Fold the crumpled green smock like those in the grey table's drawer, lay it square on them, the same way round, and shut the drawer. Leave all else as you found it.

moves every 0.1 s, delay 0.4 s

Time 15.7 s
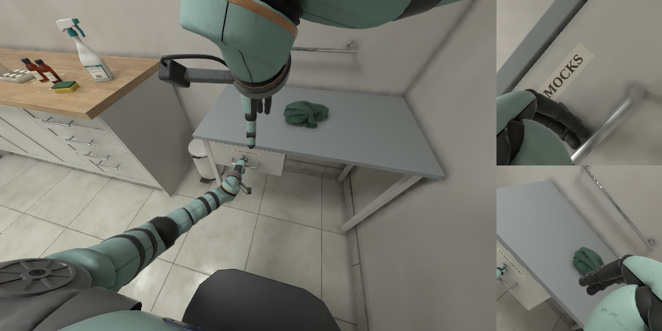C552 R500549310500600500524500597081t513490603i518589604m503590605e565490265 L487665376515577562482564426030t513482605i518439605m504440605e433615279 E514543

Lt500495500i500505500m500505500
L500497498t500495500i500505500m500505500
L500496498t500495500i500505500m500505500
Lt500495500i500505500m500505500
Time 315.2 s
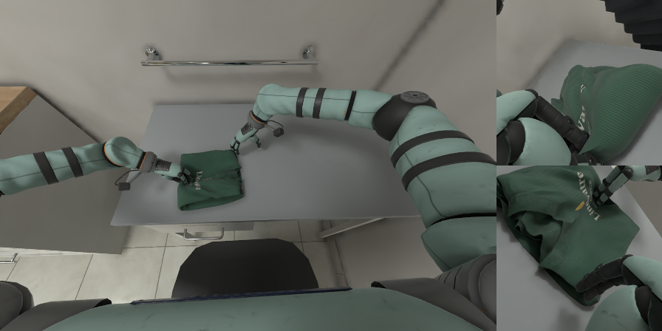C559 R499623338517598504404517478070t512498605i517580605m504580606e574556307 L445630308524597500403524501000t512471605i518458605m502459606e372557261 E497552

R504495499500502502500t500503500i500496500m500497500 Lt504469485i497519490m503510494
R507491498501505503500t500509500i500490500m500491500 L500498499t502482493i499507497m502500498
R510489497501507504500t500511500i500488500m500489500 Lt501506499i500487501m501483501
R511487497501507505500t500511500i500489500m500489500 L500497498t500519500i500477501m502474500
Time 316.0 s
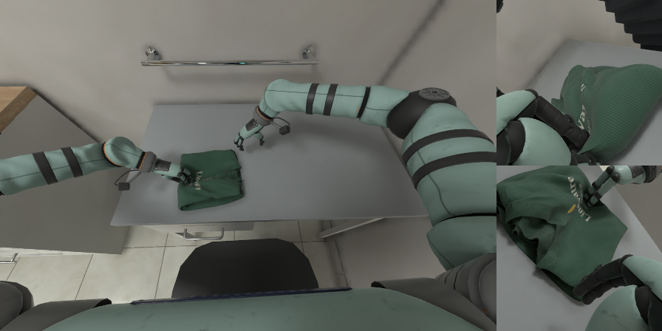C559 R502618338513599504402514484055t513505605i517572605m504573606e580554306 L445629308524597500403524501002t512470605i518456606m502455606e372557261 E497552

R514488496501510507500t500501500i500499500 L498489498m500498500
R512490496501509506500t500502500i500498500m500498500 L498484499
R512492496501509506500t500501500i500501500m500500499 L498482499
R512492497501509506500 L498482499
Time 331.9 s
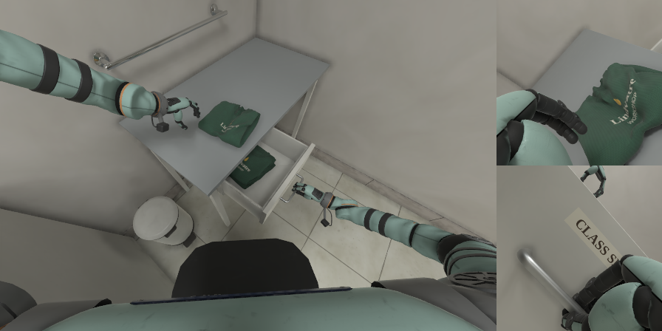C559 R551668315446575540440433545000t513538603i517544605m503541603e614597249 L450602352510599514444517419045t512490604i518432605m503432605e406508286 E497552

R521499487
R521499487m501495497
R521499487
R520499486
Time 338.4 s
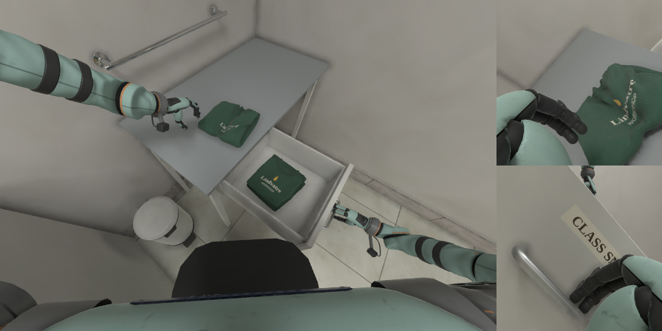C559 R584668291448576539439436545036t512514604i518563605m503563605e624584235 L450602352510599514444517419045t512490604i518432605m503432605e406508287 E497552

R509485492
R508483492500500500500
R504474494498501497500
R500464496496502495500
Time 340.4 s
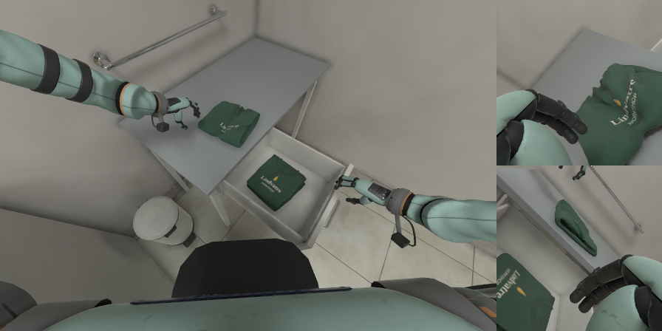C559 R569616293483596522439472574036t512515605i518564605m503564605e627522243 L450602352510599514444517419045t512490604i518432605m503432605e406508287 E497552

hold
hold
R498498499500500501500
R494498500499499504500
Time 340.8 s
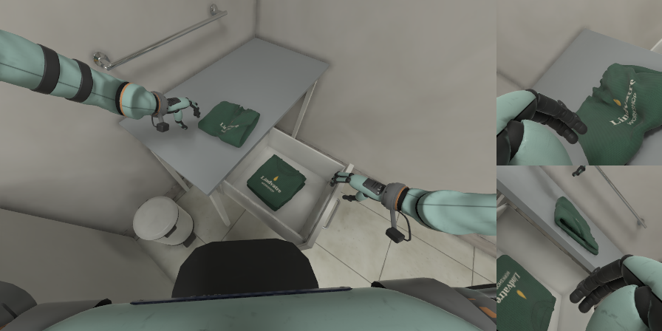C559 R567615294484597520440474576036t512515605i518564605m503564605e627521243 L450602352510599514444517419045t512490604i518432605m503432605e406508287 E497552

R490498501498498507500
R485498502496497510500
R480499502493496513500
R476500502491495514500e510535497
R473502502489494513500
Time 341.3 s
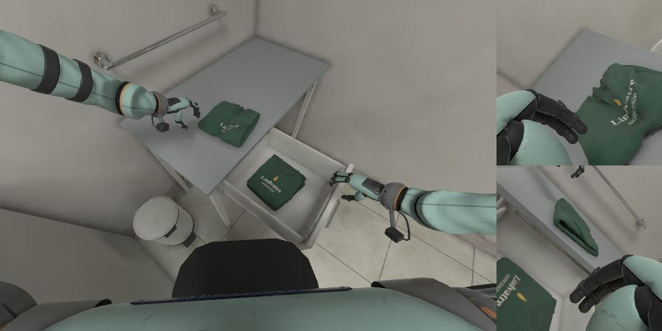C559 R565615294481596519440473575036t512515605i518564605m503564605e628523243 L450602352510599514444517419045t512490604i518432605m503432605e406508287 E497552

R471505504486494511500e505550507
R470508507484494508500e500553513
R468510511483496503500e494556520
R467512515483498498500e486557527
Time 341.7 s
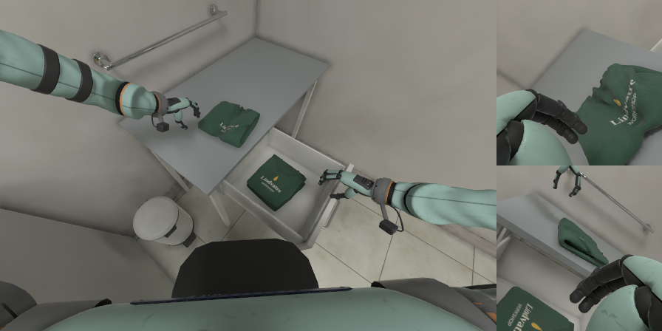C559 R556615295463593508441470575036t512515605i518564605m503564605e631535241 L450602352510599514444517419045t512490604i518432605m503432605e406508287 E497552

R466514521484502494500e478555536
R464512528487506490500e470549542
R461508535490511487500e462543547
R459501539494516486500e455534549
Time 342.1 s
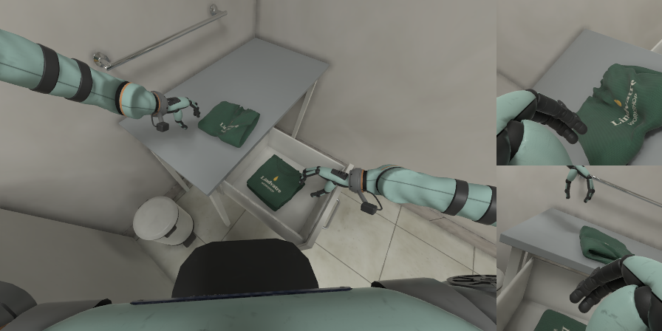C559 R543619298453587483437480575036t512515605i518564605m503564605e631558246 L450602352510599514444517419045t512490604i518432605m503432605e406508287 E497552

R458494541498520486500e450526548
R457486541503523488500e446518546
R458478539507524491500e445510542
R460472535510524494500e446504536
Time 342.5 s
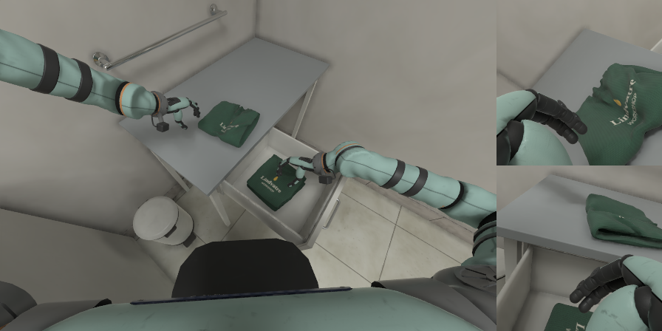C559 R527625310462587468443505582036t512515605i518564605m503564605e618580264 L450602352510599514444517419045t512490604i518432605m503432605e406508287 E497552

R463469529512523497500
R468467523512521499500
R473469516512517501500
R479474510510513502500e471494512
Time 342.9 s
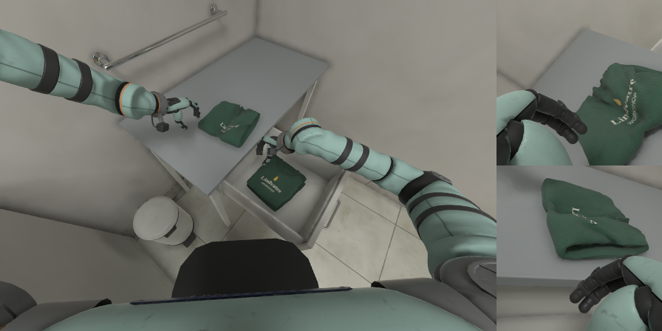C559 R508620329470594481474511596036t512515605i518564605m503564605e595588285 L450602352510599514444517419045t512490604i518432605m503432605e406508286 E497552

R487481506507509502500e481494508
R494488502505505501500e490497504
hold
R501498499
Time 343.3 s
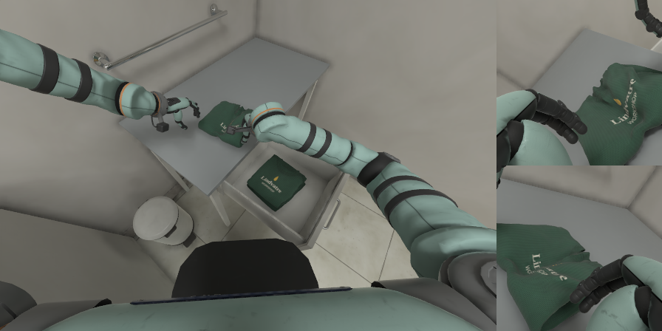C559 R494606341470595507505494600036t512515605i518564605m503564605e575587295 L450602352510599514444517419045t512490604i518432605m503432605e406508286 E497552

hold
hold
hold
hold
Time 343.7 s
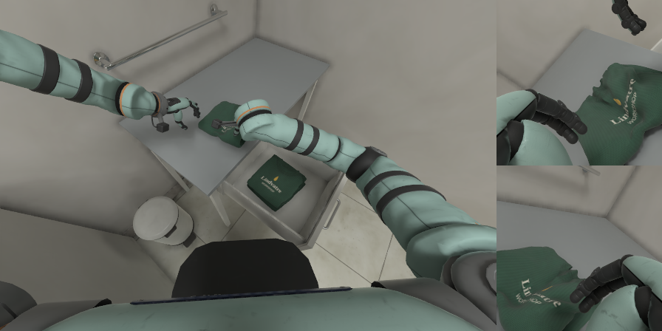C559 R489601344470594517514487598036t512515605i518564605m503564605e569585298 L450602352510599514444517419045t512490604i518432605m503432605e406508286 E497552

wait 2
R498505501t500498500i500503500m500503500 L502504505500498501500t500503500i500497500m500497500
R495511504t500492500i500508500m500508500 L504510510500496501500i500496500
R493513506t500491500i500509500m500509500 L505512512500496501500i500497500m500497500e513512513
R492513506 L504511513500496502500e512513512
R492513505 L504511512500496502500e513513512
R493512505 L504511512501496501500e511514511
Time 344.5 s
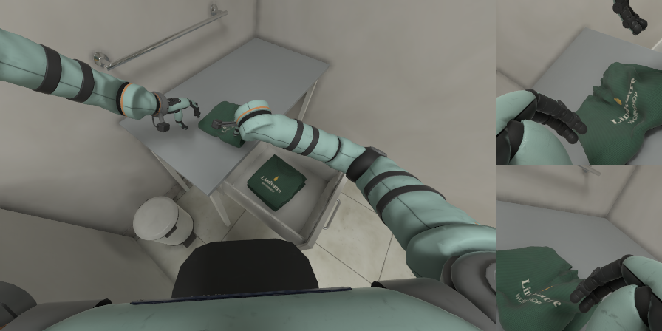C559 R489602344470594517514487598037t512514605i518564605m503564605e569586298 L450603353509599514444517419046t512490604i518432605m503431605e408508288 E497552

R493512505 L504511512501496501500e513514511
R493513505 L504512512500496502500e515514511
R493513505500500501500 L504512512500496502500e512515510
R494512505e496503500 L505511511501496501500e511515509
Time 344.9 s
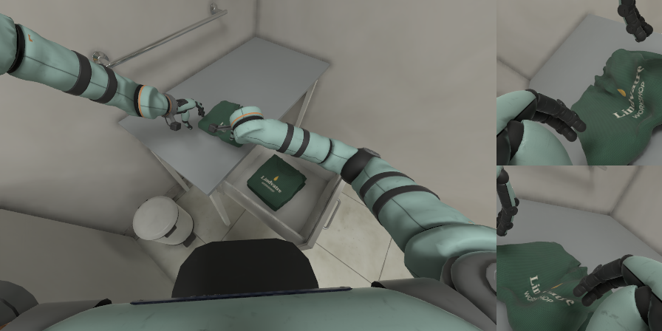C559 R486609347470594517514487598054t512506605i518573605m503573605e566587297 L452609358506599514449515415051t512492604i518429605m503429605e414513292 E497552

R497510503e496500499 L503510506e507514507
R500507501 L501506502500499501500e502511504
R501507499 L501507500
R501507499 L501507499
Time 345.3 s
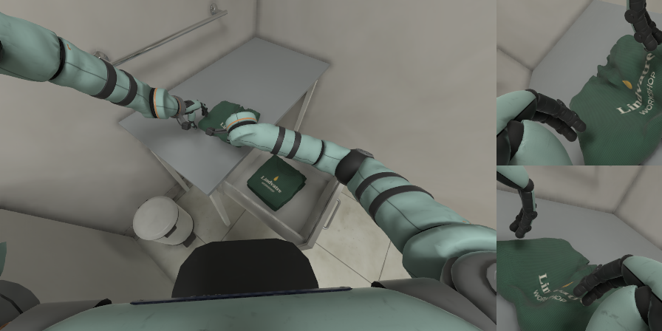C559 R482615350469594517514487598055t512506605i518573605m503573605e563588297 L453615365503599514454514412051t512492604i518429605m503429605e419518297 E497552

R501508500 L501507500
R501507501 L501507501
R501507500 L501507500
R501507500 L501507500
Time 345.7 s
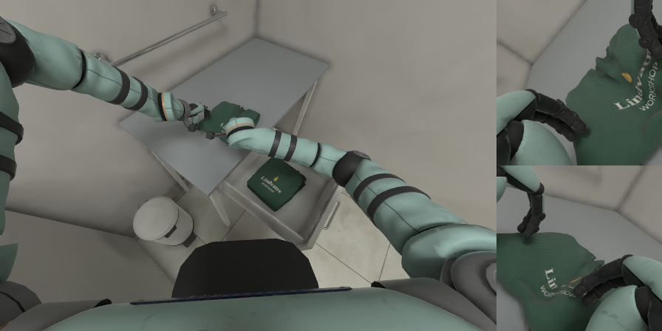C559 R481620351469594517514487598055t512506605i518573605m503573605e562589296 L454620367502599514456513411051t512492604i518429605m503429605e421523299 E497552

R501507500 L501507500e496514502
R501507500 L502507499
R501507500 L501507500
R501507500 L501507500
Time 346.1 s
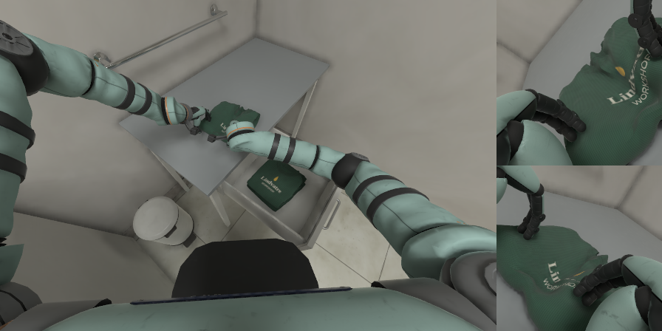C559 R481624352469594517514487598055t512506605i518573605m503573605e562590295 L454624367502599514456513411051t512492604i518429605m503429605e421527300 E497552

R501508500 L501507500
R501508500m500501500 L501507500
L501504500
R501504500m499502501
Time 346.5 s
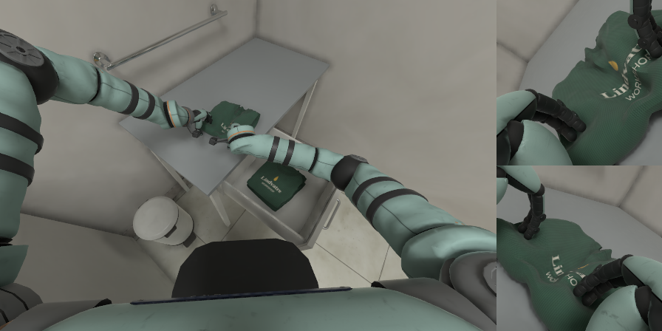C559 R482628352469594517514487598055t512506605i518573605m504573605e562591295 L455628368502599514456513411051t512492604i518429605m503429605e420531300 E497552

Rm498502502 Li500499500
hold
hold
Rm498502502
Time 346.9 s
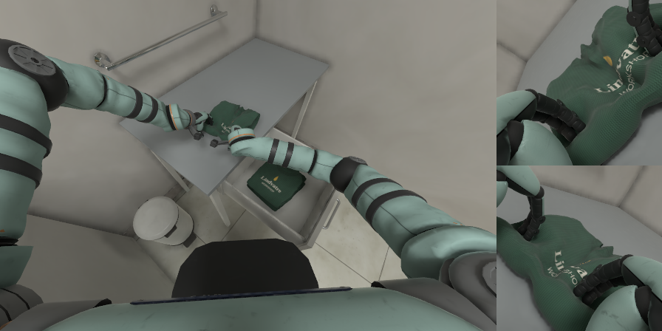C559 R482630353469593518514486598055t512506605i518573605m505572604e562592295 L455631369502599515456514411051t512492604i517429605m503428605e420534302 E497552

hold
Li501500500
Rm498503502
Lm500500501
Rm497503502
hold
hold
hold
Rm498504502
hold
hold
Lm501499500
Li500499501
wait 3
Lm499500500
Li501500499
hold
